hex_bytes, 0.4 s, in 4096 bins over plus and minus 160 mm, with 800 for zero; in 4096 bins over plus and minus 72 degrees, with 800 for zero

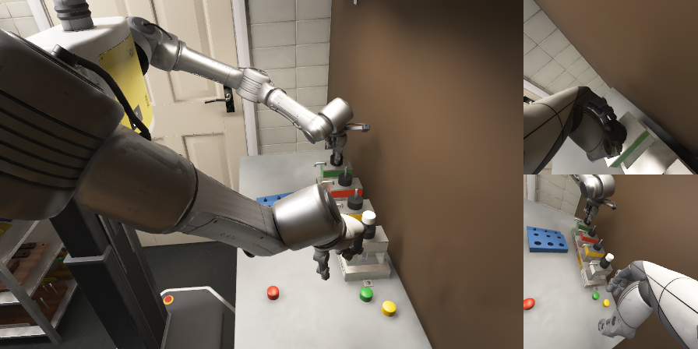R 107 516 431, 0 100 0, 68 0 73, 52, tips 13 16 134, 26 85 135, 7 85 135, -11 44 71. L 221 608 964, 1 100 0, -17 0 -99, 40, tips 14 -22 134, 26 -77 136, 7 -79 136, -11 -43 71. Base. Camera 1615, -4 57 82, 100 7 0

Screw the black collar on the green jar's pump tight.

8018017FF8008008007E88008008008008008008008008008008008007EF8068027FC8009CACA48107137C47F985F7DD7FA8517DB8008007D8800800800
